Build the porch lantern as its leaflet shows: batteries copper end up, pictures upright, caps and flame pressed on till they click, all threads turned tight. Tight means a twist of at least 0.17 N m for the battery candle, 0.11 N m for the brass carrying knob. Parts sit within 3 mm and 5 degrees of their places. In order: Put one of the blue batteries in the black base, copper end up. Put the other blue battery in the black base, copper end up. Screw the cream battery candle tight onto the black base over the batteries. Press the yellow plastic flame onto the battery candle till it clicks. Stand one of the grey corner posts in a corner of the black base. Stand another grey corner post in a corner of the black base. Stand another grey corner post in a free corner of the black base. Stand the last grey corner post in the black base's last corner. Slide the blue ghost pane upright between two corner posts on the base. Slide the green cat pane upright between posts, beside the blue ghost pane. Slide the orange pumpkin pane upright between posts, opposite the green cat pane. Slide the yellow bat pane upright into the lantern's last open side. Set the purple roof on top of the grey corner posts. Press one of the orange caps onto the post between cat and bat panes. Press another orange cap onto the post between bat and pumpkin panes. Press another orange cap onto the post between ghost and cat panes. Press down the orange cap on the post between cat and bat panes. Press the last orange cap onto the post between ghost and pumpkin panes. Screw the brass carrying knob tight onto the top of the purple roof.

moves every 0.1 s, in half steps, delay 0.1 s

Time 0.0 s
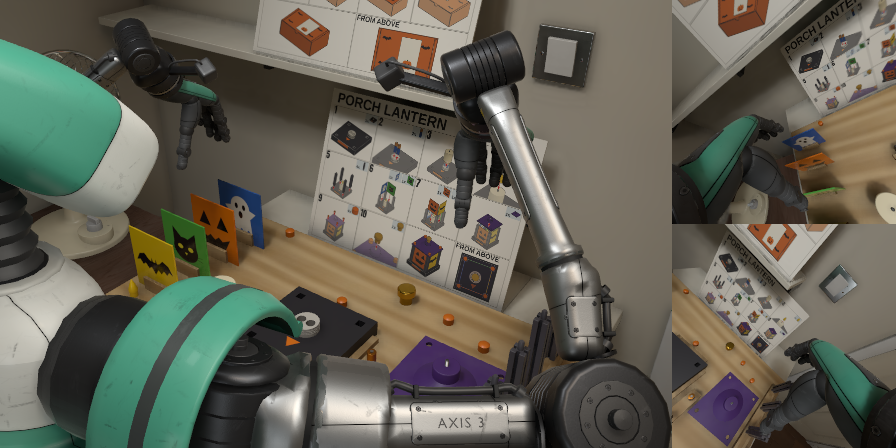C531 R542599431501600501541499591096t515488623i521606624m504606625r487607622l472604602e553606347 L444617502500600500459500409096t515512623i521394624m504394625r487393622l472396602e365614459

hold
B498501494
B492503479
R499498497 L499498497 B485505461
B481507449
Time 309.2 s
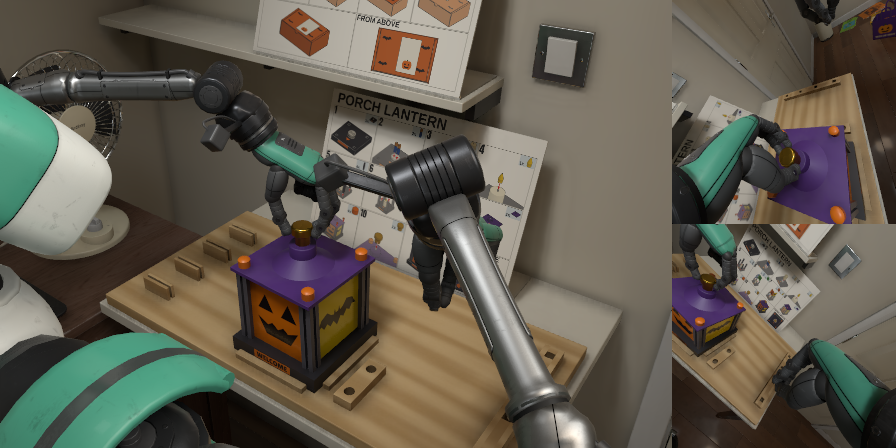C531 R527610395500600501540499591000t515540623i523547625m506549624r490542561l479540554e536596296 L487623452500600501400500509025t522474624i524432625m505435625r490457556l478458551e379580460

L498494499t498506500i500494500m500493500r500501501l500501501
L498474499t496512500i500489500m501486500r500503503l500500503
L493454502t496510500i500491500m501487500r500502506l500501504e495480494
L463446509500496500500t496506500m501493500r500501504e466480494
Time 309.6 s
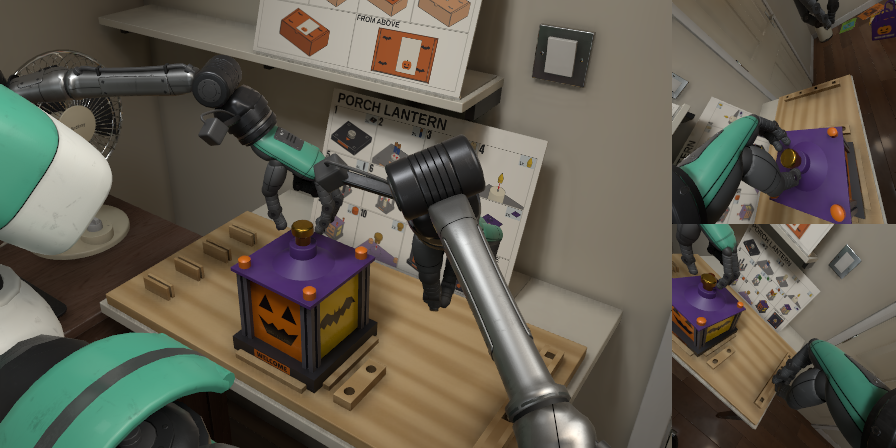C531 R527610395500600501540500591000t515540623i523547625m506549624r490542561l479540554e536596296 L487620451500600500400500509043t519482624i524423625m506424625r490459558l478459553e379580460

L429444519500490500500m500499500r500500503l501503504e437486493
L408450526498488499500r500500502l501502503e415496490
L404452526498488499500l501501503
L404456526499488502500r500500502
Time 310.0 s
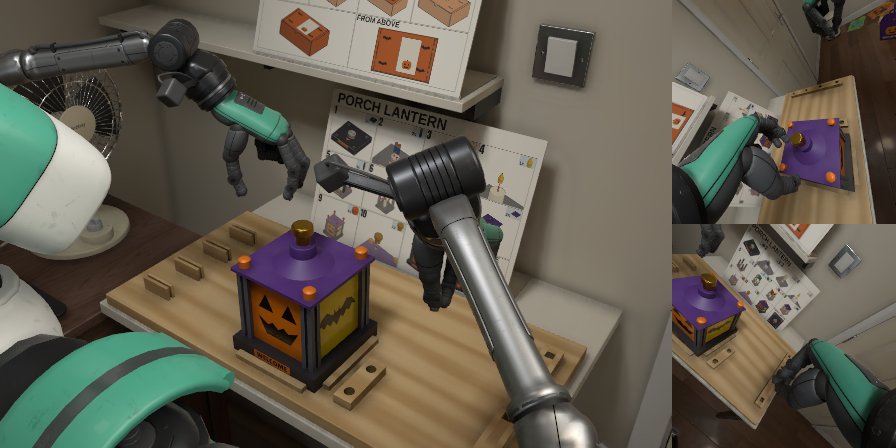C531 R527610395500600501540499591000t515540623i523548625m506549624r490542561l479540554e536595296 L472609456501600500400501502050t516486624i524421625m506420625r490460563l479461558e367577458

L411460524499488502500r500500502
L431480518499492502500r500500502l500500501
L455498511499496502500r500500502
L479506506499498502500
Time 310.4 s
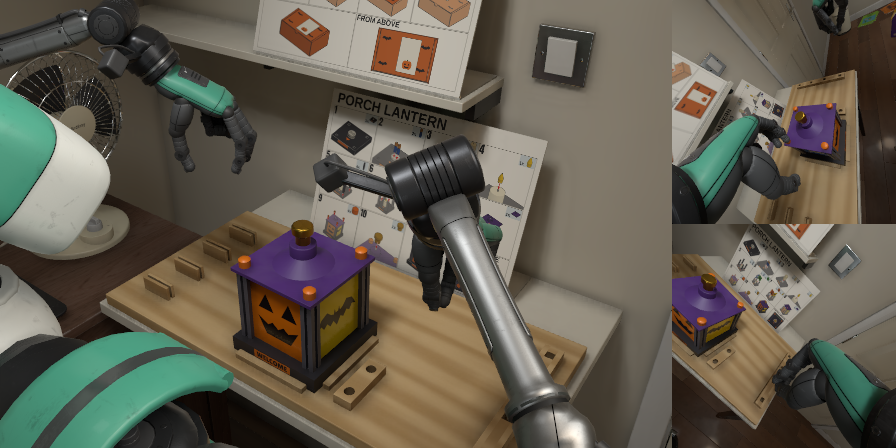C531 R527610395500600501540499591000t515540623i523548625m506549624r490542561l479540554e536595296 L456603460501600500400501495050t516486624i524421625m506420625r491460565l479461559e352579454

hold
hold
hold
hold
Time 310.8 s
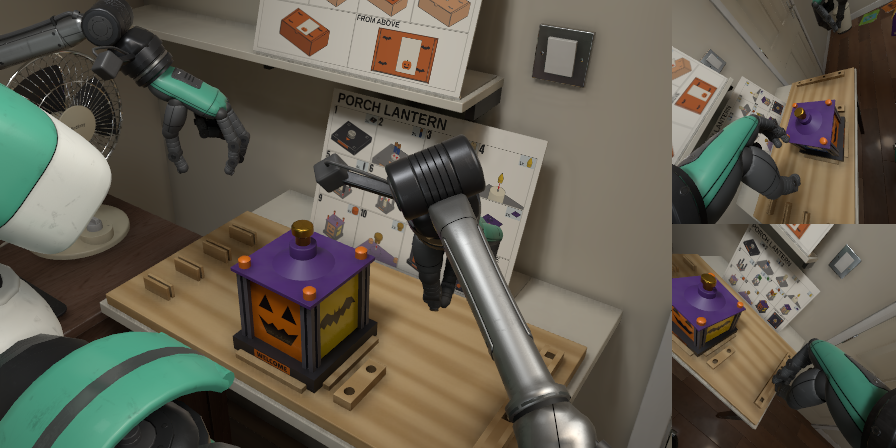C531 R527610395500600501540500591000t515540623i523548625m506549624r490542561l479540554e536595296 L454604461500600500400500494050t516486624i524421625m506420625r491460566l479461559e350580454

hold
hold
hold
hold
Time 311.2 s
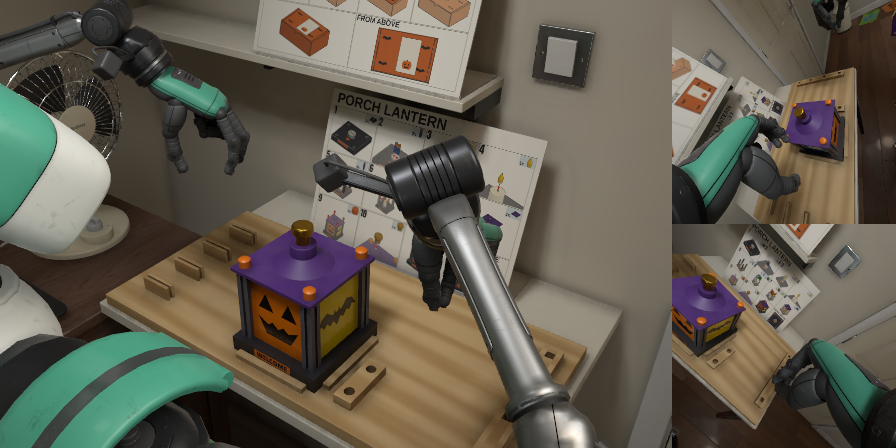C531 R527610395500600501540499591000t515540623i523548625m506549624r490542561l479540554e536595296 L454604461500600500400500494050t516486624i524421625m506420625r491460566l479461559e350580454

hold
hold
hold
hold
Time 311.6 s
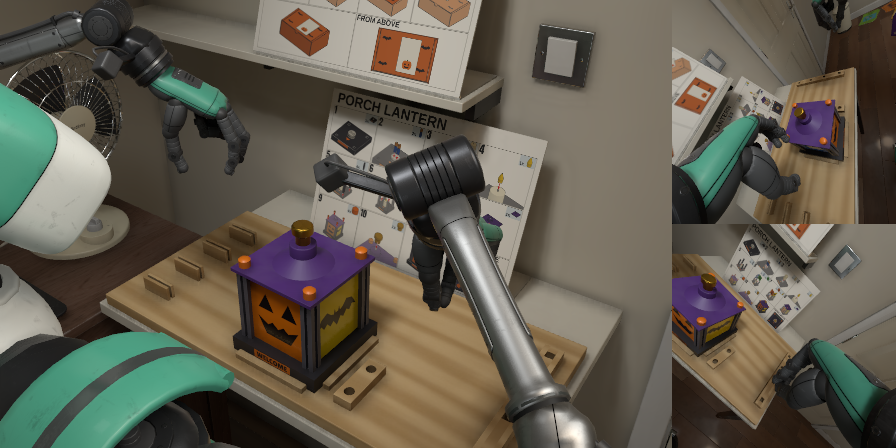C531 R527610395500600501540499591000t515540623i523548625m506549624r490542561l479540554e536595296 L454604461500600500400500494050t516486624i524421625m506420625r491460566l479461559e350580454

done
